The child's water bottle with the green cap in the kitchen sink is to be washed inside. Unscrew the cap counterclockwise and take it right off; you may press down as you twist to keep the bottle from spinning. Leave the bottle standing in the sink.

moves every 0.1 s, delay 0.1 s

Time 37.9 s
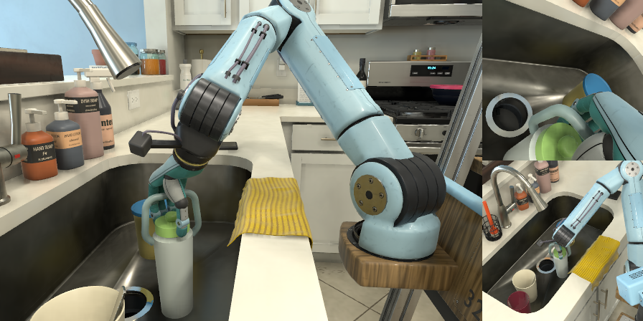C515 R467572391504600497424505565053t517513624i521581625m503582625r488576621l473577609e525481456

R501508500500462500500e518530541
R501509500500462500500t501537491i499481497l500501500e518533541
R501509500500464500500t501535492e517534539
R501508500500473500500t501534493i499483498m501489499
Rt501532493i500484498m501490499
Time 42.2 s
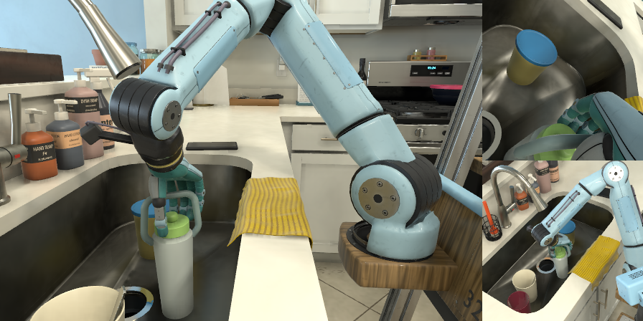C515 R466571391500600495513505599054t516514624i521582625m504583625r488578622l472581609e514472433

R501511499500498500500t502544485i499472494m501484496r500497500
R501512499500487500500t502543487m501484497l501497500
R500511500500475500500t501539489i499475496m501486498l501498500e504502509
R500510500500466500500t502536491i500479497m501489499e509502515
R500510500500461499500t502532493i500482498m501490499l500499500e511504520
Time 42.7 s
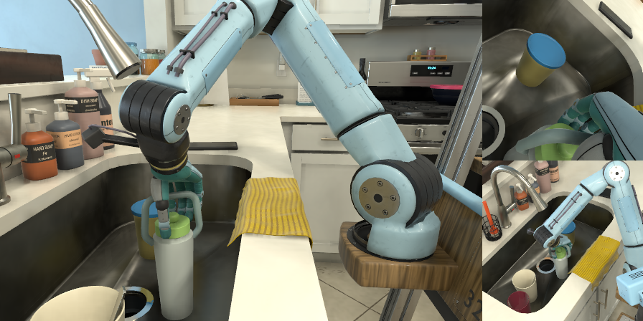C515 R466571391501600495488505599054t515513624i520581625m503582625r487576622l473578609e516471434

R500510499500459499500t502528495i500484498m501491499e513505523
R500510499500458500500t501525495i500485498m501492499e515507527
R501510499500458500500t501525496e516510531
R501509500500458500500t501527495e517513535
R501508500500459500500t502533494i500483498m501491499l500499500e518517539
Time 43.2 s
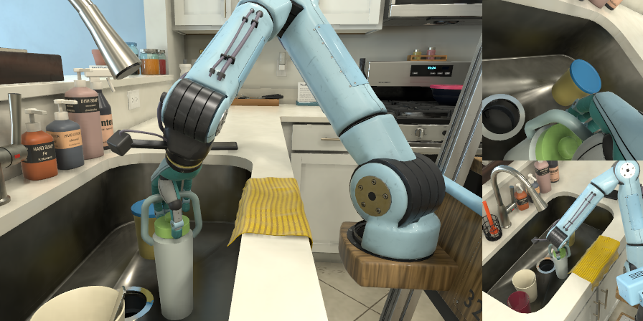C515 R466572390504600496441505580054t515512624i521580625m503581624r487576622l472578609e523473445

R501508500500459500500t502536492i500481498m501490499e518521542
R502508500500459500500t503538491i500480497e519526544
R502508500500458500500l500499500e519530546
R502508500500458500500e519534546
R501508500500460500500t502537492i499481497e518535544
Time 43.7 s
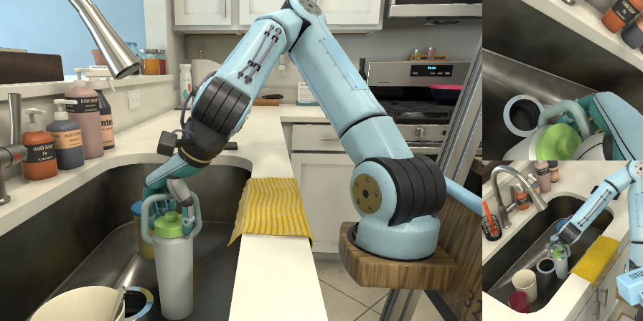C515 R467572390506600498407506536054t516512624i521580625m504581625r487575622l472576609e532482462

R501508500500471500500
Rt502535493i499482498
Rt502533493i500483498m500491499
R502508499500497500500t502532494
Rt501531494i500484498
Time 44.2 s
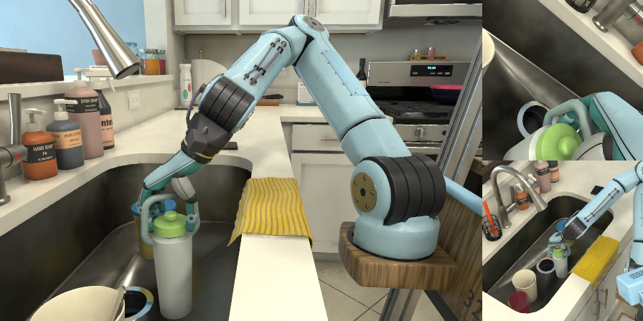C515 R467572390505600499401505512054t516512624i521580625m503581625r487575622l472576609e535488469

Rm501492499
R501508500t501530494
R501505500t500515498i500492499m500496499
R502499499t500499500i500499500m500499500
R502496499i500501500m499500500r500501500l500501500
Rm500501500
Rt500501500i500501500m500501500r500502500l500502500
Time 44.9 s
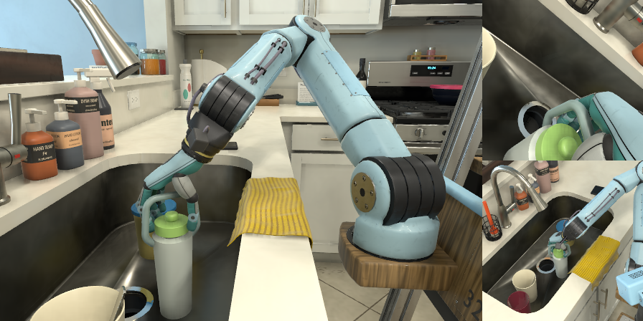C515 R467571390505600499401506512058t516509624i521582625m503583625r487576622l472577609e536488469

Rt501500500i500501500m500501500r500502500l500502500
R500498500500507500500t500496500i500505500m500504500r500506500l500506500
R499497500500521500500t500491500i500509500m500508500r500512500l500512500
R499497500500534500500t499492500i500507500m501508500r500512500l501511499e485469463
R500498499500542500500t499496500m501504500
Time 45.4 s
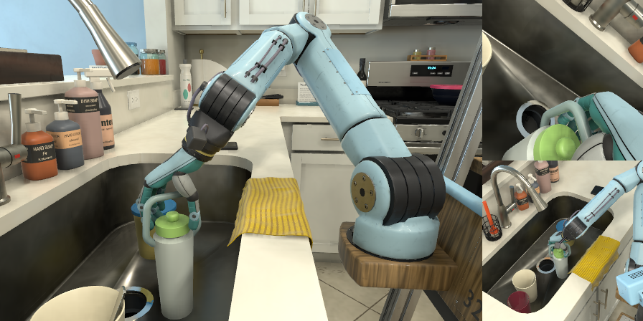C515 R467571390506600498403506523070t516504624i521589625m503589625r487585622l472587610e535483464

R500499499501545500500t499500500l500503499
R500499499501546500500m500499500e478469448
R500498500501546500500t500501500
R500499500501546500500e477481454
R500499500501546500500e477486458
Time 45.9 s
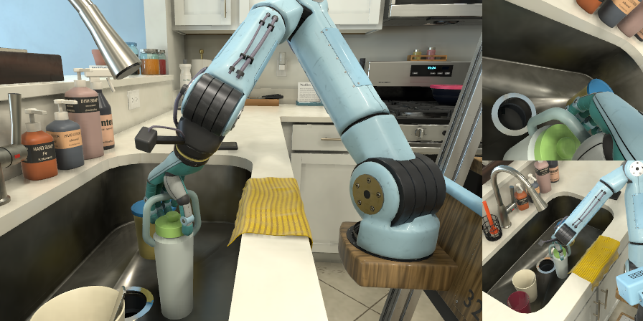C515 R467571390504600495435506576073t515503624i521591625m504591625r487590622l472592608e527471444

R500499500501546500500e476492464
R500499500501546500500
R501499500501546500500e477500475
R501499499501538500500
R501499499501525500500
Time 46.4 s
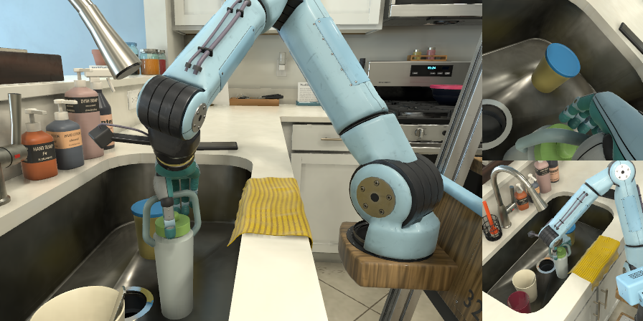C515 R467570391500600494493506600073t515503624i521591625m504591625r487590622l472592608e518469432

hold
hold
R500500500
hold
hold
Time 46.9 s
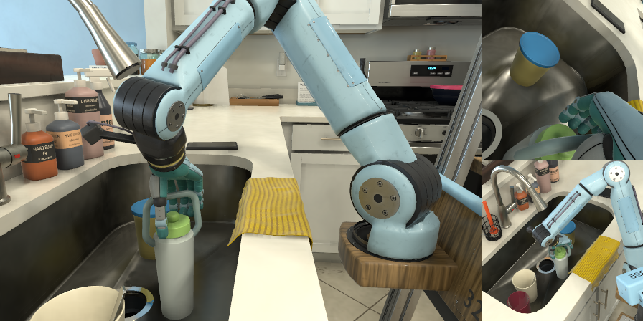C515 R467570391500600495509505599073t515503624i521591625m504591625r487590622l472592608e516470430

hold
R501500498t500504500i500497500m500498500r500498500l500498501
Rt500507500i500494500m500495500r500495500l500495501
Rt500510500i500491500m500491500r500491500l500492501
Rt500506500i500494500m500489500r500490500l500490500
Rt500505500i500494500m500495500r500495500l500496500
Rt500508500m500499500r500496500l500497500
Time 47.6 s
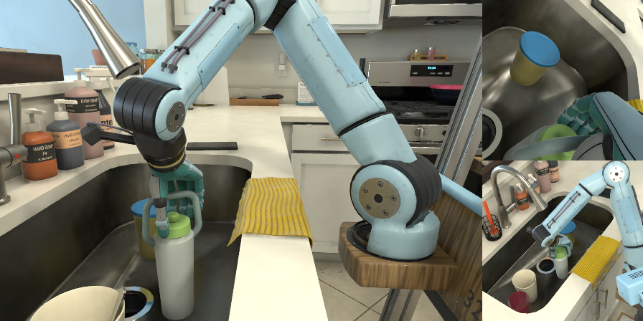C515 R467571391500600495509505599058t515509624i521582625m504582625r487580622l472582609e516470430

Rt501527496i499488499m501496499
R500500499t503542489i499480497m501491498
R501506499t503545487i499476496m501488498l501497500
R501511499500498500500t503545486i499473495m500484497
R501512499500489500500t502544486r500497500e496505506
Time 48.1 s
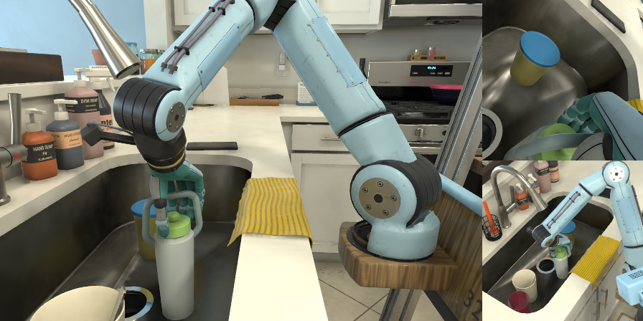C515 R467571390500600495509505600054t516514624i521582625m504584625r487578622l472582609e516470430

R501511499499478500500t503543486i499475495m501486497e502504511
R501510499499470499500t502539488i500477496m501487498r500498500e507503515
R500510499499465499500t502536491i500478497m501488499r500495499l500498500e511503518
R500510499500464499500t501534492i500480497m501489499e512504520
R501510499500463500500t500532493i500481498e513506523
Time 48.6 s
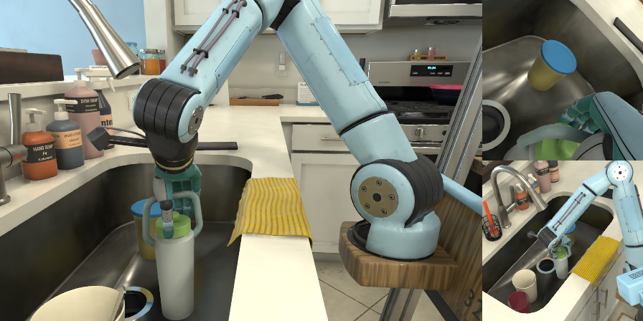C515 R467571390502600495476505597054t517514624i521582625m503583624r487576621l473579609e520469435

R501510499500463500500t500530493i500482498m501490499l500498500e514508527
R501510499499463500500t500529494i500483498e514510530
R501509499499463500500e514513533
R501509500500463500500t500531494i499483498e514516536
R501509500500463500500t500532493i499482498e515520538
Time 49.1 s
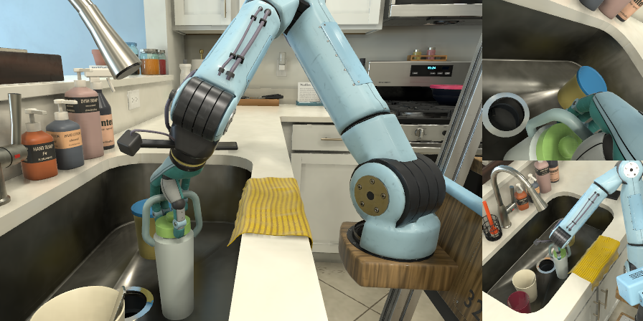C515 R467572390504600496433506574054t517513624i521581625m503583624r487575621l473577609e527472446

R501509500500463500500e515523540
R501509500500463500500t500534492m501490499r501497500e515526541
R501509500500464500500e515529542
R501509500500464500500e515532543
R501509500500465500500
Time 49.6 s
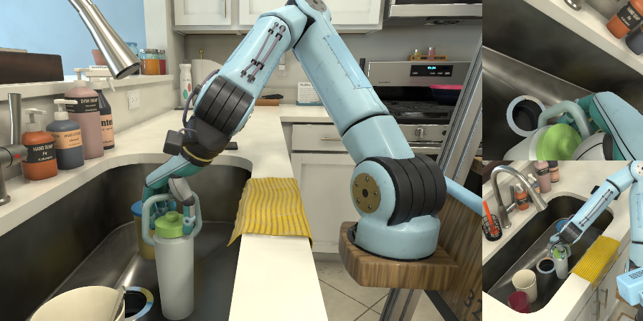C515 R467571390506600499404506528053t518513624i521581625m503582624r487575621l473577609e534481462

R501509500499474500500
hold
hold
R502509500500497500500t500533493r501499500
hold
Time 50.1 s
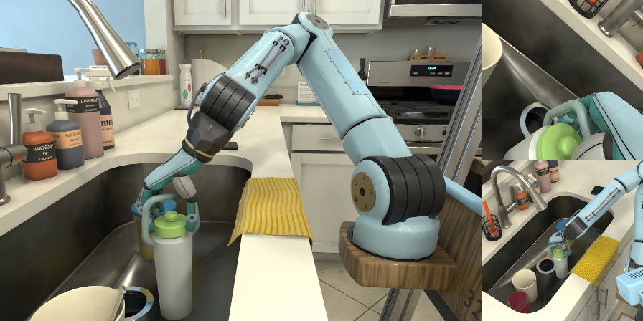C515 R467571390505600499400505506053t518513624i521581625m503582624r487574621l473577609e538487469

hold
R501503500t499525496i500486499m501493500
R501498500t499508499i500495500m500498500r500499500
R501497500t500499500i499500500m500500499r499500500
Ri499500500m500500499r500501500l500501500
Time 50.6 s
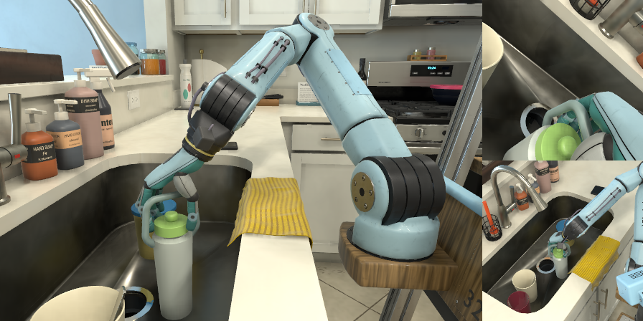C515 R467571390505600499400505505056t519512624i521582625m502583625r487575621l473577609e539487469

R500498499t500499500i500501500m500501500l500502500
R500497499500501499500i500501500r500502500
R499486500500506497500t500498500i500503500m500503501r500503500l500504500
R499474501500511495500t498493500i500507500m500506500r500509500l500509500
R499461501500510495500t497490500i500510500m501509500r500515500l501510500e511486490
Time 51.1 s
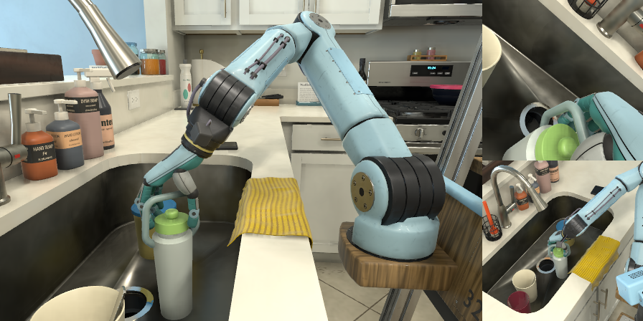C515 R467568390508600499401508510063t519508624i520586625m502586625r487579621l473582609e540485468

R500455500499505497500t497491500m501509500r500514500l501510499e515491496
R499454502497497499500m501505500r500509500e517506510
R498458504495489502500t498498500i500501500m501501500l499505498e517520524
R495468511491480503500t499500500e514544541
R492478517488474504500l499503499e510566552
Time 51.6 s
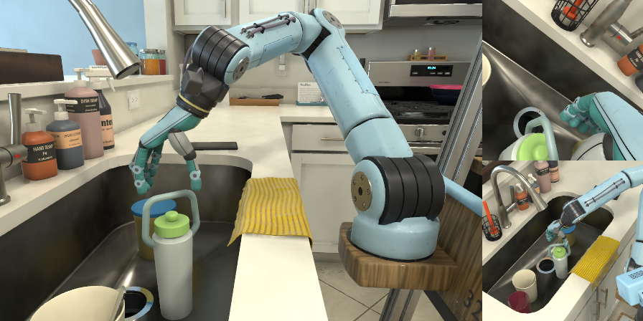C515 R466551392509599495401509504079t515500624i521594625m504594625r487593622l473592608e546488472

R489491521485470504500
R488501522484468503500
R489512520484469502500
R491519516486472501500e487586530
R494524510490477500500e486571520
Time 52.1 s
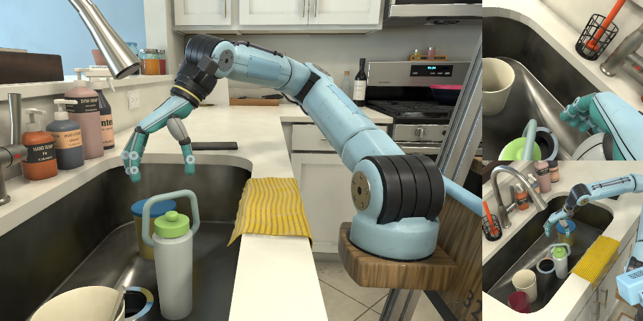C515 R462551399511597478407503463079t515500624i521594625m504594625r487593622l472595607e544522491

R496525505494483500500e486554511
R498519501497489500500e490533505
Re496515502
hold
hold
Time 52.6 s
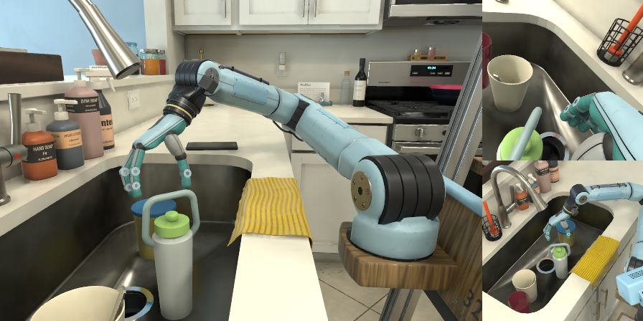C515 R461558400515596475414500448079t515500624i521594625m504594625r487593622l472595607e541536494

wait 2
Rm500499500
Rt500497500i499503500m500488499r500493500l500499501
Rt500493500i497508500m501462482r501468491l502480503
Rt500490499i495510498m501454463r502450467l506453492
Rt500491499i496508498m502466456r503456451l507446466
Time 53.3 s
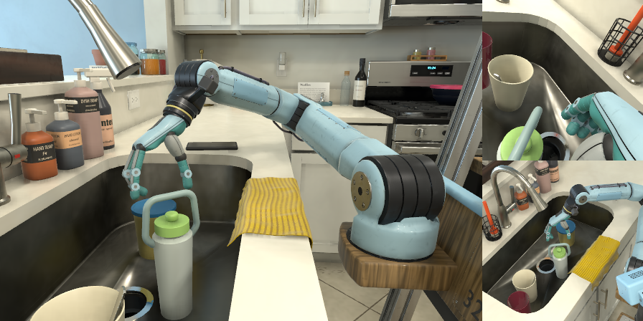C515 R461558400515596475414500448070t515492624i517603625m505551599r488551602l476561607e541536494

Rt500494499m501485470r502478456l504466453
Rm501496488l501490464
Rm500498493r500500492l499501482
Rm500500495r500501497l501500496
R501504498500499500500t500503501i499496501l501500496
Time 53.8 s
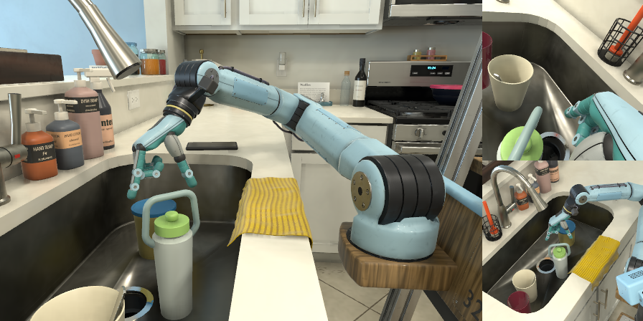C515 R461558400515596475414500448071t515488623i516603625m506543575r490540568l478538562e541536494

R501510495500496500500t500507502i500493501
R502516493500495500500t500510501i500490500r500500499
R503518493t500511500i500493499e495514501
R504518493t500511500
R504518492500499500500t500510500
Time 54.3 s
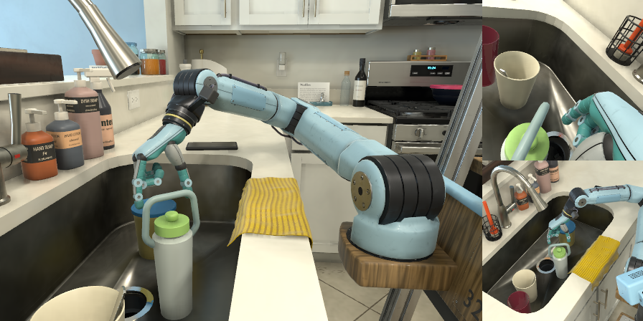C515 R462564398516596476417500444050t515502624i515590625m506544574r490540566l479539560e540540494

R505517491t500505500i500497500
R506515491t500501500i500498500
R506512491t500510500i500486500m500500499r500500499l500501499
R506509491t500501500i500499500m501500500r500499500l500501500
R505506491t500507500i500493500m500500499r500500499
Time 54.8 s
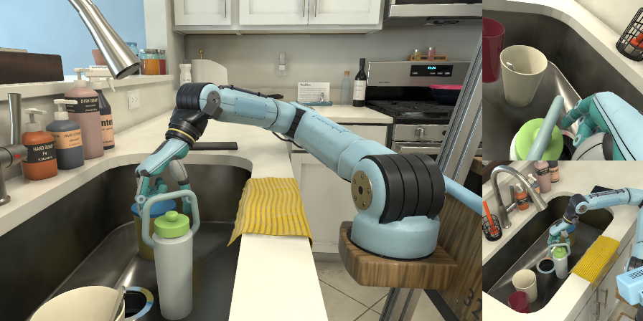C515 R464570395517596476417500444038t515510625i515583626m506544574r490540566l479540559e540541494

R505504492t500497500i500505500m500500501r500500501l500500501
hold
R503500495
Ri500501500
hold
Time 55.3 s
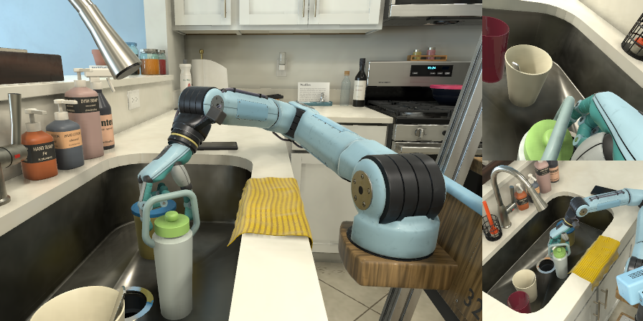C515 R465570393517596476417500444042t515508625i515586625m506544575r490540566l479539560e539541494

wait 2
Rt500502500i500497500
R501500499t500506500i500494500
Rt500509500i500490500
Rt500510500i500489500
Rt500502500i500496500m500500499r500500499
Rt500510499i501489499m500500497r500500497l500500498
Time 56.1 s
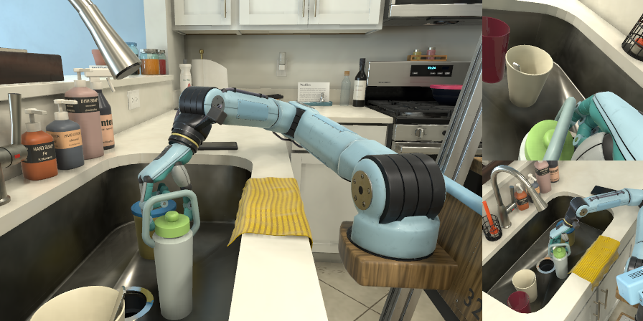C515 R466570393517596476417500444036t515511625i515581626m506544574r490540566l479539560e539541494

Rt501518497i502482497l501500497
Rt501520497i502481497m500500497r500500497
Rt501522496i502478496m500500497r500500497l501501497
Rm500500497r500500497
Rm500500497r500500497l500500498
Rt502521497m500500497r500500497l500500498
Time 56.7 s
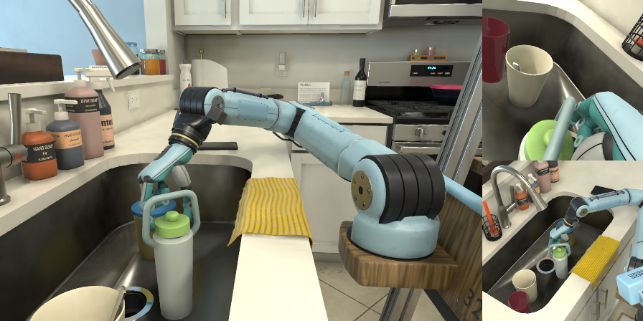C515 R466570393517596476417500444034t515513624i514580625m506544568r490540561l479540555e539541494

hold
Rm500500497r500501497l500501498
hold
Rm500500497l500501498
hold
Rm500501498r499501499l500501498
R500497499e499502500
R500492499e498499499
R500488499r500502499e497497498
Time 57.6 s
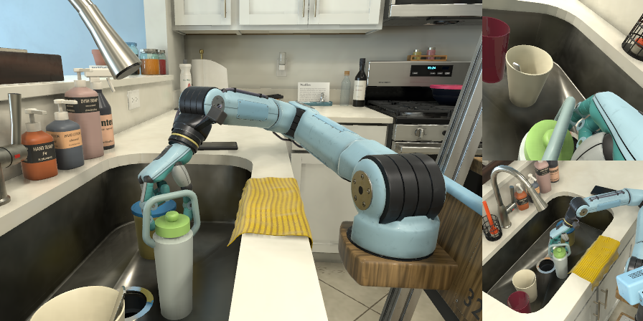C515 R466570393517596476417500444034t515513624i514580625m506545563r490542556l478542551e539541494

R501485499
R501487499
hold
hold
Rt500521496
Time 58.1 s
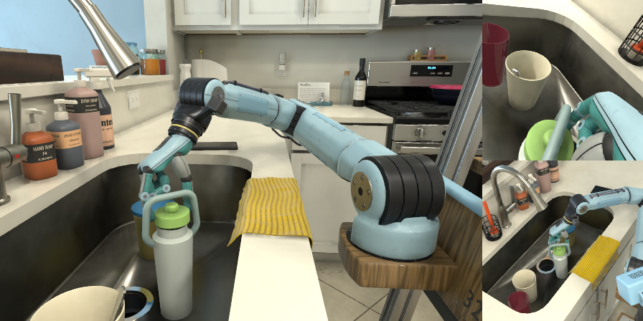C515 R466566393517596476417500444034t515513624i514580625m506545563r490543556l478542551e539539494

hold
hold
R497499504
R493499509
R489499515
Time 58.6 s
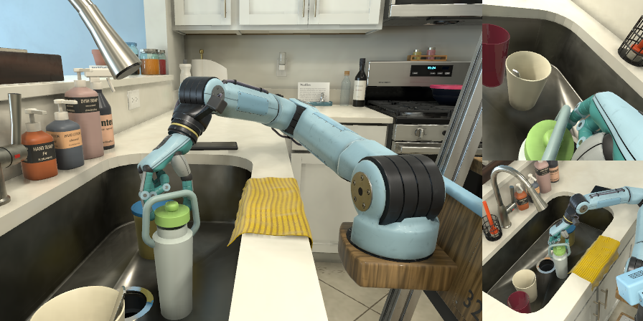C515 R465566394517596476417500444034t514513624i514580625m506545563r490543556l478542551e539539494

R487499519
R485497523e502510502
R484493525
R484485524
R485475522
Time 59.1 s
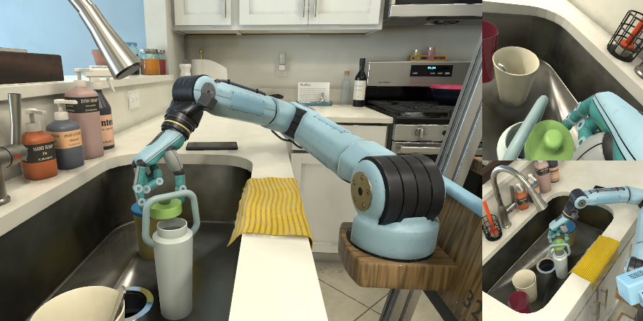C515 R459564402517595475417500444034t514513624i514580625m506545563r490543556l478542551e540542495

R486466520e496487497
R490462519e497486497
R508469523500497500500e511495502
R528480528500494500500e526507507
R544490532500491500500e538516510
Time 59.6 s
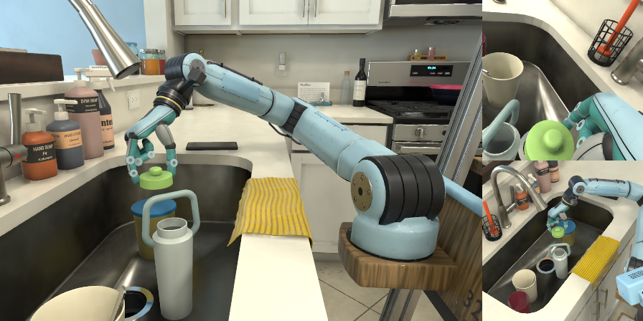C515 R457552412517596476418500443034t514513624i514580625m506545563r490543556l478542551e542539495

R551495533500490500500e543521510
R554497533500490500500e546524509
R554498533500490500500e545525507
R555500534501490499500e544524505
R554501534501490499500
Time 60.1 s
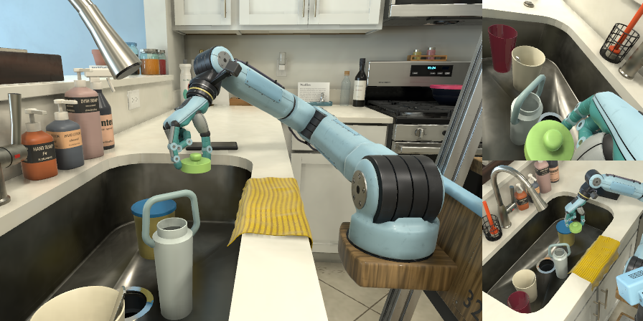C515 R477550425519596478426499433034t514513624i514580625m506545563r490543556l478542551e560548498

R555502534500490499500
R554503533500490499500e543524500
R554504533500489499500e541527498
R554505533500489499500e540526496
R555505534500489499500e539523494
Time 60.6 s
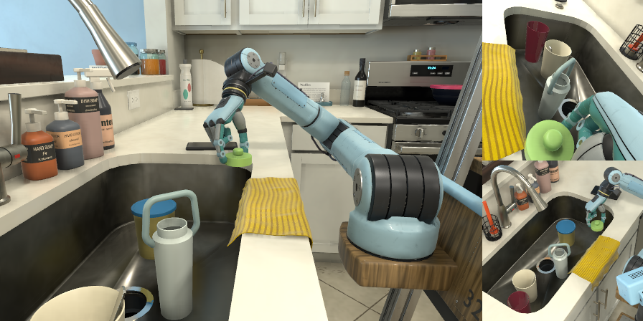C515 R498552440522596481436500423034t514513624i514580625m506545563r490543556l478542551e577558498

R552507532500490499500e538524493
R538512523
R521516513501496500500
R509515504
R503512501
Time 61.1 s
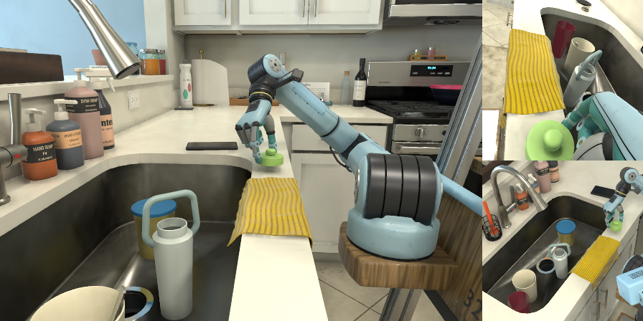C515 R514557450524596484444500417034t514513624i514580625m506545563r490543556l478542551e588566496

R501509500
R500507499500500499500
R500505499
hold
hold
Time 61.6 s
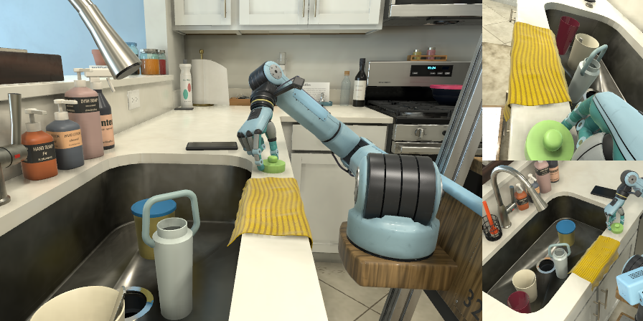C515 R514559450525595484444500417034t514513624i514580625m506545563r490543556l478542551e589568496

hold
R500499499t501511499i502489499
Rt499500500i500499500
Rt500499500i500501500
hold
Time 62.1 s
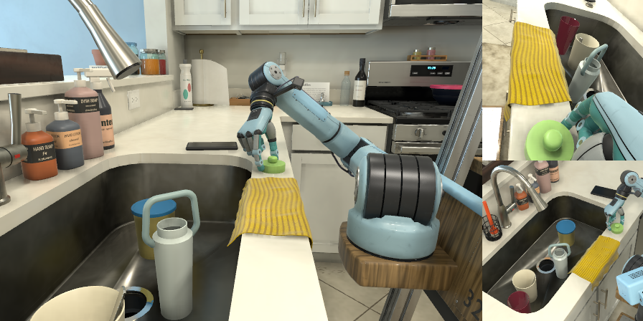C515 R514559450525595484444500417037t514511624i515581625m506545563r490543556l478542551e589568496

Rt501500500i500501500
R500498499
R499494500t500496500i500505500m500500501
R497487501t500492500i500509500m500499505r500499502l500499501
R494475503t500492500m500500506r500498506l501498505
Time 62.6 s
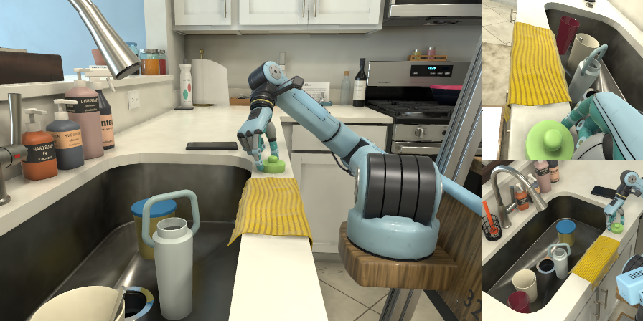C515 R514558450525595484444500417041t514509624i514584625m506545563r490543556l478542551e588567496

R490462505m500500506r500498504l500498504
R487450508t501499500i501501500m500500506r500498507l501498506e492445503
R485442509m500499505
R486444508r500499505l501499504e494438498
R488453506m500500502r500500502e496447496
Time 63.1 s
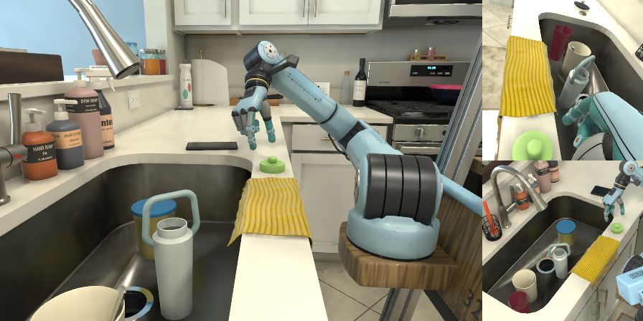C515 R509539454525595484444500417049t515503624i515591626m506544573r490540565l479539558e584547497

R493469503m500500501e500464496
Re501480497
R499494500
hold
hold
